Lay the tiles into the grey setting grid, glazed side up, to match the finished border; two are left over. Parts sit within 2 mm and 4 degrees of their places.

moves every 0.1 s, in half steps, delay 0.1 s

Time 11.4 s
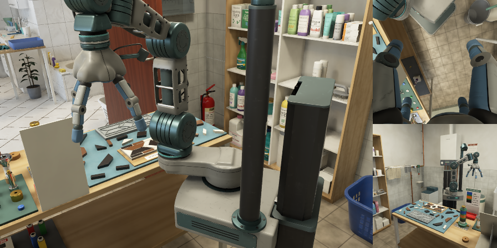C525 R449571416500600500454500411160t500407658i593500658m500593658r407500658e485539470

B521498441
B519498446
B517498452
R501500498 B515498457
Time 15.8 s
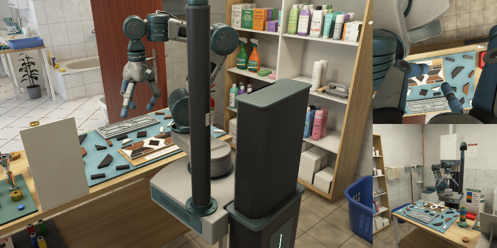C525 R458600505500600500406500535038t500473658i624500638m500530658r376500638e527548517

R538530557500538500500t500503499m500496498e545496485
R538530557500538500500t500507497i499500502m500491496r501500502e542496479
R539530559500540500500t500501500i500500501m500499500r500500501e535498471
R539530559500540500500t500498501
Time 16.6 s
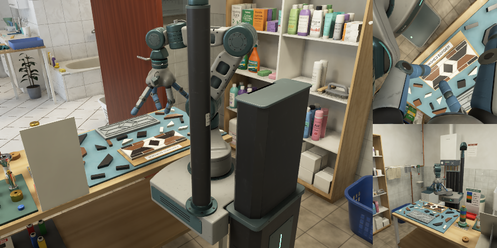C525 R474613530500600499441501581030t500475657i624500638m500525657r376500638e541546505

R537528558501540498500
R537530558501540498500
R537530558502540501500
R540530558502540501500
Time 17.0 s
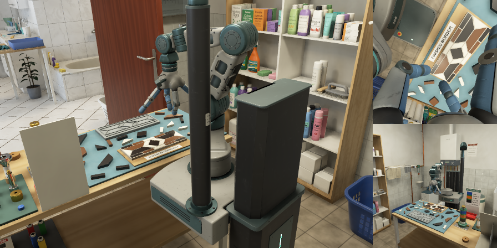C525 R481620543500600499467501594031t500475657i624500638m500525657r376500638e539544500

R539530559503540500500
R537530558501538498500
R537530558501538498500
R537530558503540500500
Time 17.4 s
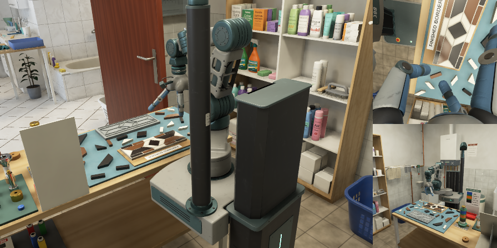C525 R490626555500600499495501600031t500475657i624500638m500525657r376500638e533541501

R535536557503538500500
R533568550503534500500
R526602543503528500500
R518600530502520501500
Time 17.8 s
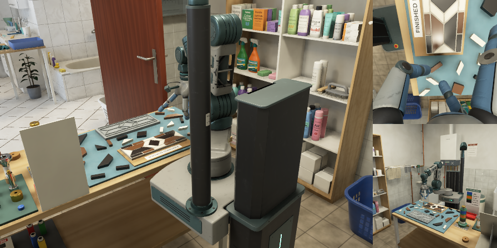C525 R497638567500600500522500598031t500475657i624500638m500525657r376500638e527539508

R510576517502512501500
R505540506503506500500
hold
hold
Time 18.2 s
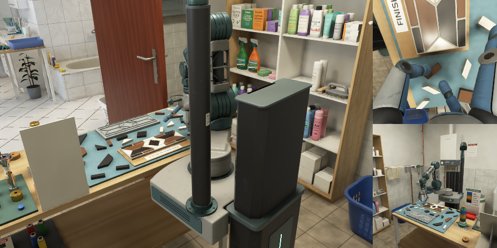C525 R499652570500600500530500595031t500475657i624500638m500525657r376500638e521539520

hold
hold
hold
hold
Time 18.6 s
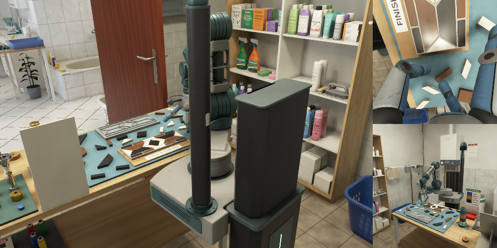C525 R499651570500600500530500595031t500475657i624500638m500525657r376500638e521539520

R499502502
R499502504
R500500510500502500500
R502500511500504500500
R502500511
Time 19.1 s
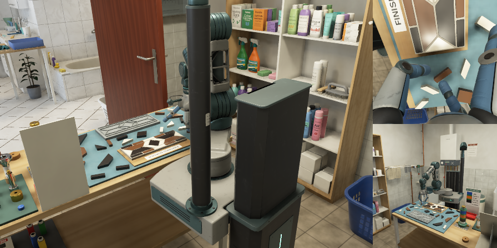C525 R499652571500600500530500595031t500475657i624500638m500525657r376500638e521539521

R501500513500502500500
R501500513500502500500
R502502511500504500500
R502502511
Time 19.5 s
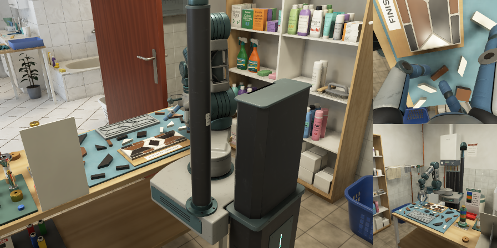C525 R499652574500600500532500595031t500475657i624500638m500525657r376500638e520539523

R499502512500502500500
R499504512500502500500
R500504510500504500500
R501506508
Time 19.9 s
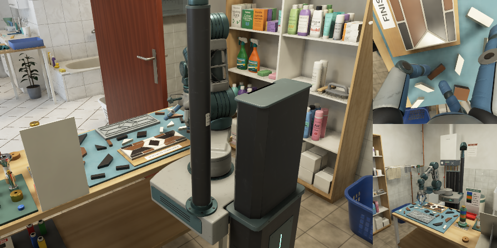C525 R499652576500600500534500594031t500475657i624500638m500525657r376500638e519540526

R500508503
R500510500
R500512500
R500512500
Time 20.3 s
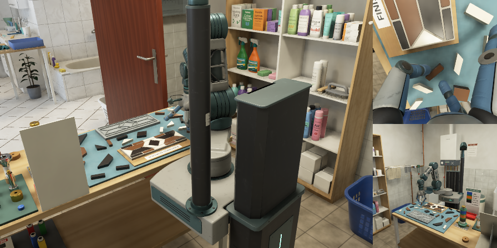C525 R499654577500600500536500593031t500475657i624500638m500525657r376500638e518540528

R500510500
R500508500
R500506500
R500506500
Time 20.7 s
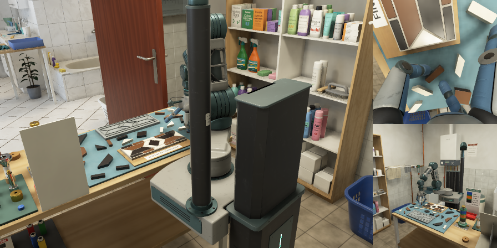C525 R499656577500600500535500593031t500475657i624500638m500525657r376500638e518540529

R498506499
R498506499
R500504500
R501504498
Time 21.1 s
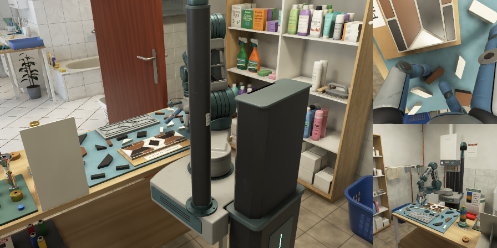C525 R499658577500600500535500593031t500475657i624500638m500525657r376500638e517541530

R501504498
R500504500
R499504502
R500504500
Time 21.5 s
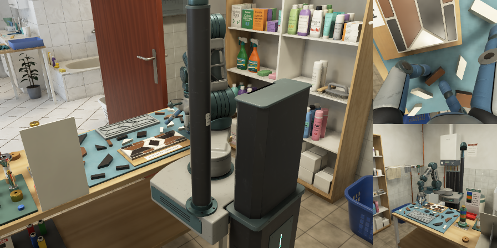C525 R499658577500600500535500593031t500475657i624500638m500525657r376500638e517541531

R500504500
R500506500
R500506500
R500504500
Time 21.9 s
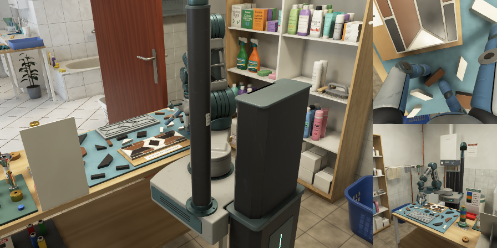C525 R499659577500600500535500593031t500475657i624500638m500525657r376500638e517541532

R500504500
R500500500
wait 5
R501498498
R503498500t500505500m500495500
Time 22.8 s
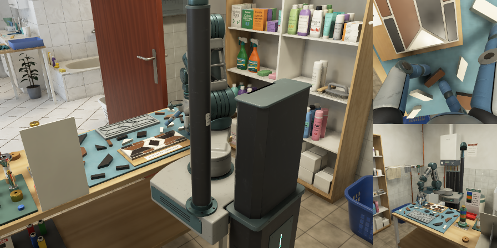C525 R499660577500600500535500593031t500475657i624500638m500525657r376500638e516541532

R503498500
hold
Rt500502499i499500501m500497499r501500501
Rt500504500i499500500m500496500r501500500
Rt500504500i499500500m500496500r501500500
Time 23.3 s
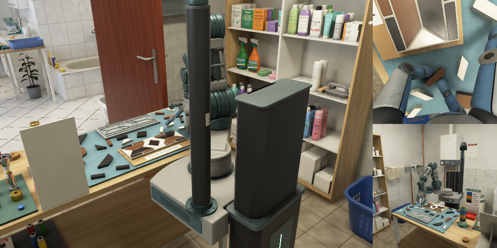C525 R500659577500600500535500593021t500480657i624500638m500520657r376500638e517541531

Rt500504501i501500499m500496501r500500499
Rt500504500m500496500
Rt500505500m500495500r499500500
Rt500502499i499500501m500497498
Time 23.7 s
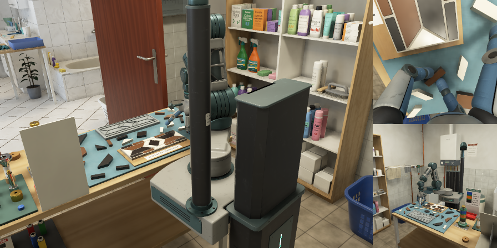C525 R500659577500600500535500593013t500484658i624500638m500516658r377500638e517541531

Ri496500504m500496498r501500501
R500498500i494500505r506500505
R500492500i495500505
R500482500m500497498r505500504
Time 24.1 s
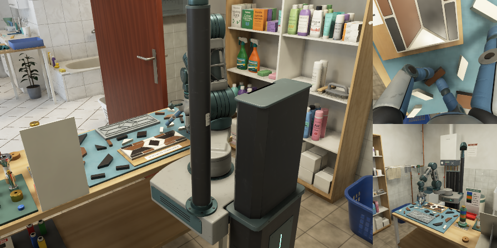C525 R500659577500600500535500593012t500485658i621500640m500516658r378500640e517541531

R497474500i497500503r504500503
R488468503500494500500i499500500
R473464510500486500500i501500499
R450466518500476500500
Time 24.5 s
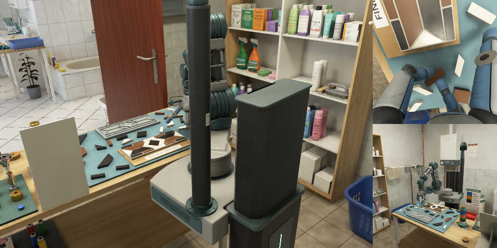C525 R499654577500600500534500594012t500485658i618500644m500516657r383500644e518540528

R427472524500466500500
R404486532499456502500
R390496537499448502500
R383500540499444502500
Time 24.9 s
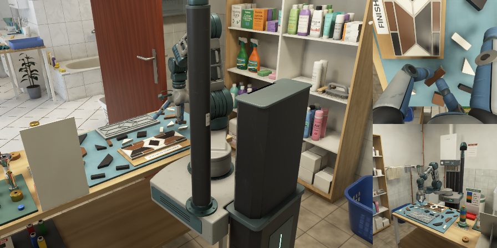C525 R484648582499600500511500599012t500485658i619500643m500516657r384500644e511541530

R382500538500444503500
R383500540500446503500
R386502539500446503500
R400502534500452503500
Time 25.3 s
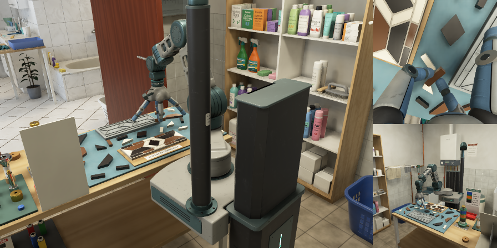C525 R459648590499600499470501595012t500485658i619500643m500516657r384500644e496546541

R416504528500462503500
R442512520500474503500
R464524513502482501500
R484518506
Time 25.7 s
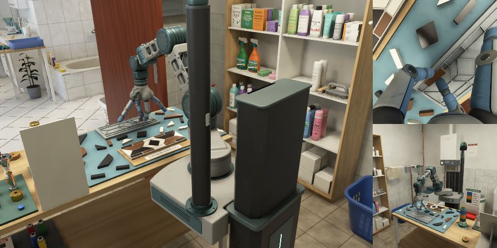C525 R441650596498600497444501583012t500485658i619500643m500516657r384500644e484553548

R494506501502498501500
hold
hold
R503506500
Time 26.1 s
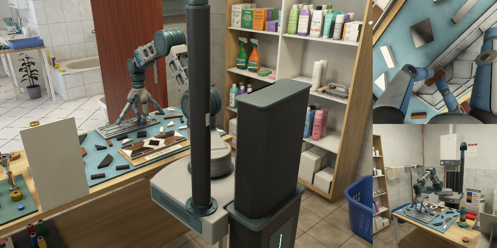C525 R439652596498600498441500581012t500485658i619500643m500516657r384500644e482554549

R504512498
R503514500
R500512500
R500508500
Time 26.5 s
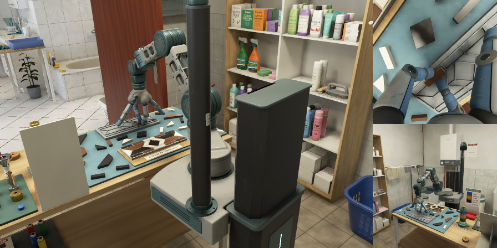C525 R439654596498600498441500581012t500485658i619500643m500516657r384500644e482554549

R500506500
hold
R502500501
hold
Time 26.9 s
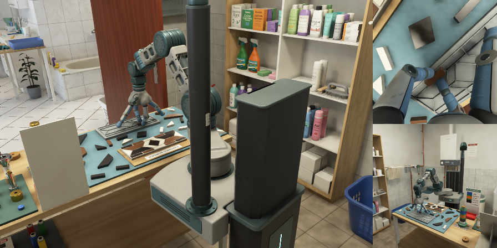C525 R439656596498600498441500581012t500485658i619500643m500516657r384500644e481555549

hold
hold
Rt500501499m500499499
Rt500499500m500499500
Rt500498500m500502500
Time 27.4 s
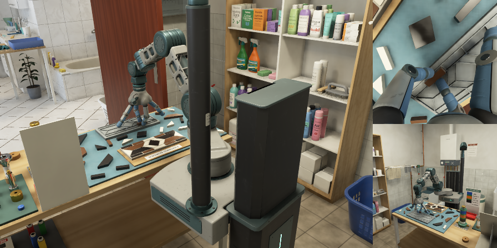C525 R439656596498600498441500581012t500485658i619500643m500516657r384500644e481555549

Rt500496500m500504500
hold
Rt500497500i501500499m500502500r498500498
Rt500499500i503500497r495500496
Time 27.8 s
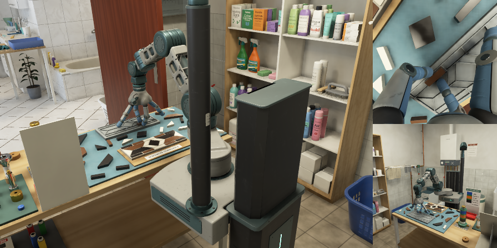C525 R439656596498600498441500581019t500481657i619500643m500519657r384500644e481555549

Ri504500496r495500496
R500494500r496500497
R500480500r497500497
R504470498500496500500t500499500m500501500r497500498
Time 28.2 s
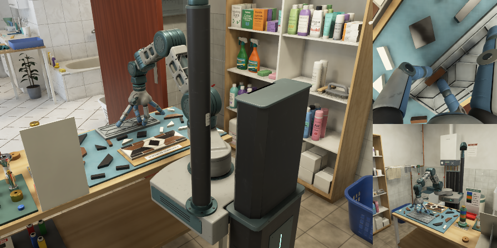C525 R439655596498600498441500581021t500480658i622500640m500520657r379500640e481555549

R509466494500490500500i501500499
R520474490500478500500
R532488483500466500500m500501500
R543498477499452502500
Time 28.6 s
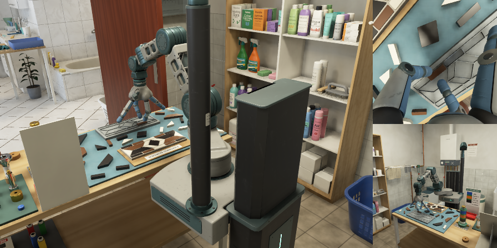C525 R441649595498600498434500575022t500479658i623500639m500520657r376500638e485552547

R553500471499442502500
R559500469498436499500e550486482
R559500469498434499500
R555508471498438499500
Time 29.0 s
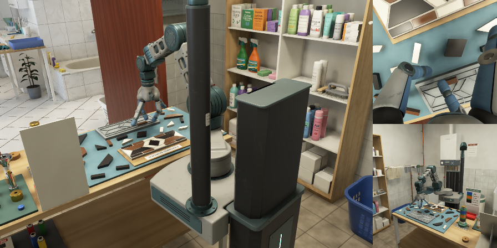C525 R452649590498600497410499544023t500479658i624500639m500521657r376500638e494548543

R546520474500446500500
R534530480500460500500
R525532486498474499500
R515526493498486499500
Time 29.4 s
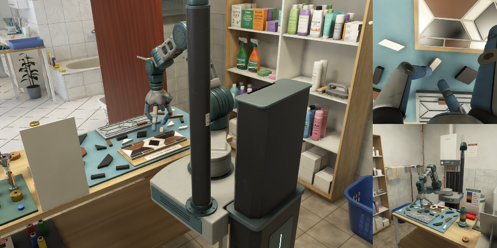C525 R462652584499600497400499506023t500479658i624500639m500521657r376500638e501547540

R504512498500494500500
hold
hold
hold
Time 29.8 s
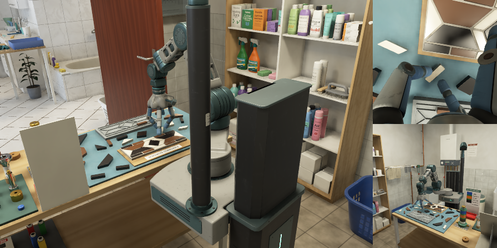C525 R464656583500600496400500499023t500479658i624500639m500521657r376500638e501547541

R500508500
R500516500t500501500m500499500
R498520499500498500500t500502499i499500501m500497499r501500501
R498516499t500505500i500500499m500496500r500500499
Rm500496500r500500499
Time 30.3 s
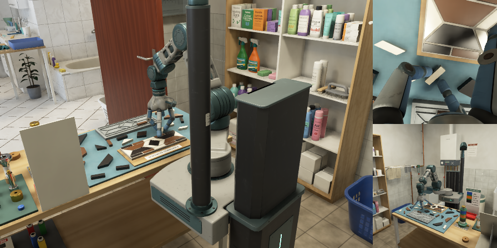C525 R464658583500600496400500499021t500480657i624500639m500520657r376500638e500548542

Rt500504500i501500499m500496500r499500499
Rt500505500m500496500
Rt500503500m500496500
Rt500502499i498500502m500497499r502500502
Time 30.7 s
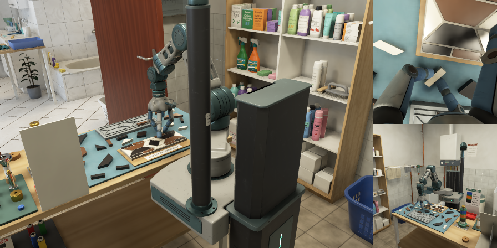C525 R464659583500600496400500498012t500485658i624500638m500516658r376500638e499548543

Ri496500504m500497498r505500504
R500498500i494500505r506500505
R500494500r505500505
R500482500
R499472502500502500500t500501499i498500502r503500502
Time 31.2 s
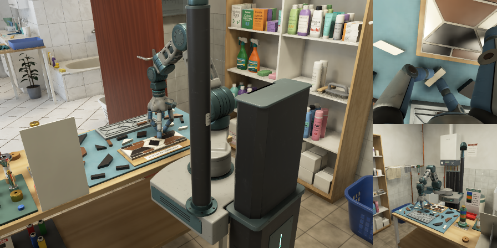C525 R464659583500600496400500498012t500485658i619500643m500516657r381500642e499548542

R488466506501508498500r501500500
R474466513501516498500
R448468524500528500500i501500499m500498499r501500501
R427472537500540500500
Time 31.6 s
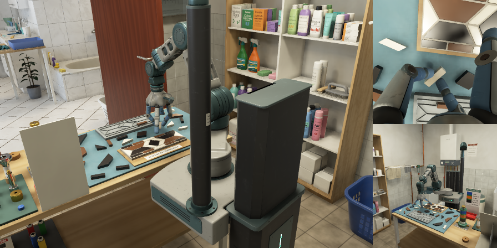C525 R461652585500600497400500504012t500484657i617500644m500516657r383500644e499547541

R405484548503554500500
R387496555503564500500
R382502558503566500500
R385502558503566500500
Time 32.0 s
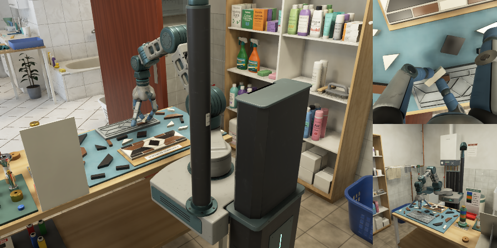C525 R442648594499600498409500541012t500485657i618500643m500516657r384500645e485552546

R398500550503558500500
R415502543503548500500
R441514531503534500500
R463524520502522501500
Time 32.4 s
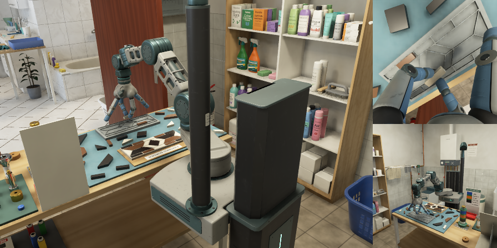C525 R420649604500600499434501575012t500485657i618500643m500516657r384500645e467564553

R481518509
R495506504502502501500
R500500500
hold
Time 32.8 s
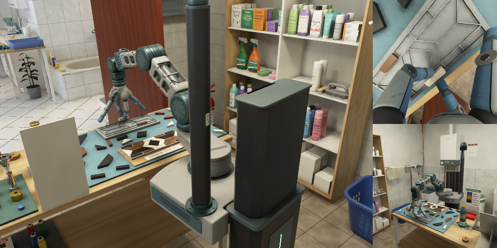C525 R415652607500600499442501581012t500485657i618500643m500516657r384500645e462570555

hold
R500506500
R500512500502498501500
R500514500
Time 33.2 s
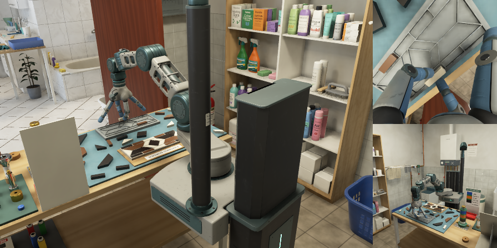C525 R415653607500600500441500581012t500485657i618500643m500516657r384500645e462570555

R501510498
R500508500
R500506500
R498502499
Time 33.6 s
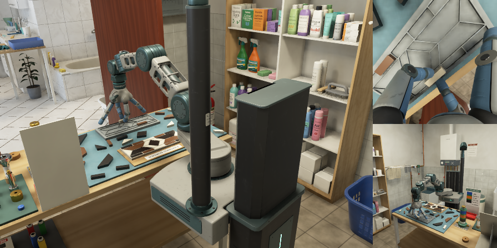C525 R415655607499600500441500581012t500485657i618500643m500516657r384500645e462570555

hold
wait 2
Rt500501500i501500499
Ri501500500m500499500
Rt500499500m500501500
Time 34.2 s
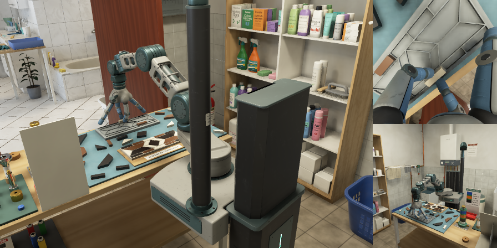C525 R415655607499600500441500581012t500485657i619500643m500516657r384500645e462570555

Rt500496500m500503500
Ri499500501
hold
R500498500i501500499r498500498
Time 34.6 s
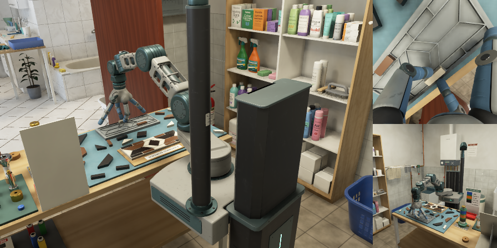C525 R415655607499600500441500581018t500482657i619500643m500519657r384500645e462570555

R500486500t500499500i503500497m500501500r495500496
R500474497t500498500i504500496m500502500r494500495
R500468486i504500496r494500495
R504470471
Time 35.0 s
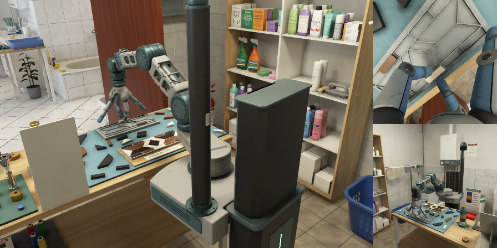C525 R415652606499600500441499581021t500480657i622500640m500520657r380500641e462569555

R508480444i502500498e521460471
R509492418498498499500e526452457
R512498393r499500499e528444444
R513502379e530444438
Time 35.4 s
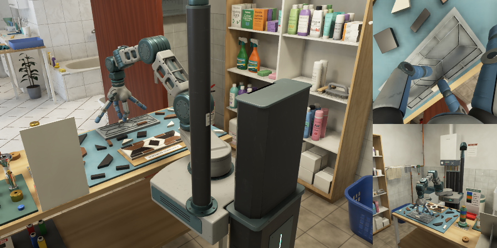C525 R417649593499600500440500580023t500479657i624500638m500521657r377500639e466560548

R512514386500498500500e525458444
R513526406e515474459
R509534435e505488476
R505530459e497498490
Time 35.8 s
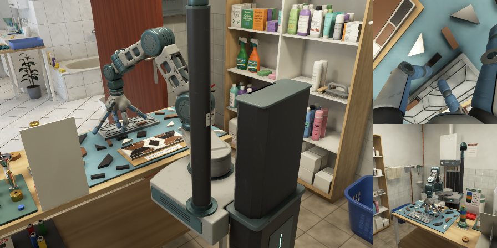C525 R420652571499600501440499580023t500479657i624500638m500521657r376500638e472551536

R502520480498500499500
hold
hold
hold
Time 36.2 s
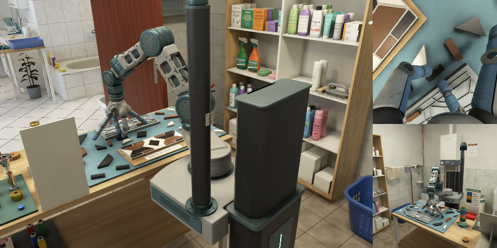C525 R420656567500600500440500580023t500479657i624500638m500521657r376500638e471551535

R500508500
R501516498m500499500
R501518498t500502500i497500503m500497499r502500502
R500514500t500504500i500500501m500495500r499500500
Rt500504500
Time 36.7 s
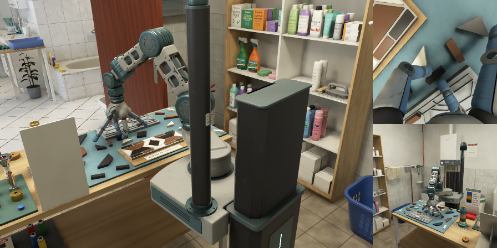C525 R420658567500600500440500580022t500479657i624500638m500520657r376500639e470552535

Rt500505500i501500499m500496500
Rt500505500m500495500
Rt500505500m500495500
Rt500501499i499500501m500497498r501500501
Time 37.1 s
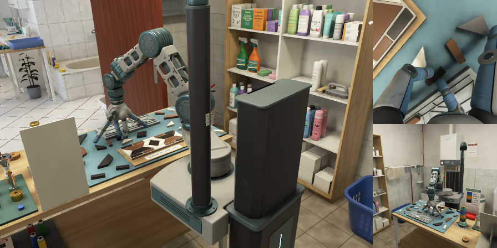C525 R420659567500600500440500580012t500485658i624500638m500516658r376500638e470552536

Ri498500502r502500502
R500498500i497500503r503500503
R500494500r503500503
R500484500
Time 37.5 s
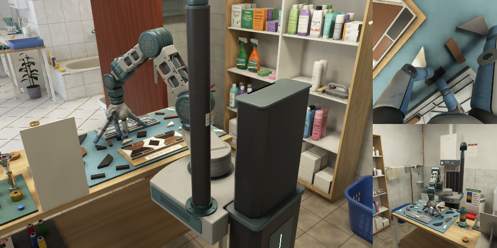C525 R420659567500600500440500580012t500484657i622500640m500515657r378500640e470552536

R502474501
R509466509
R518464520
R533466540i499500501r501500501
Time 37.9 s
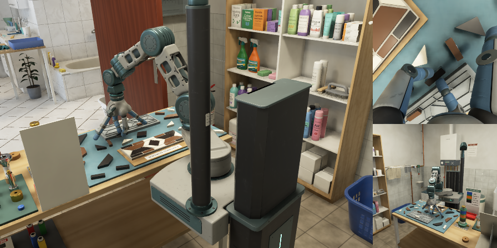C525 R421654567500600500439500580012t500484657i621500641m500515657r380500642e472550535

R547472558
R561484576499502502500
R571494587
R575500591497502500500
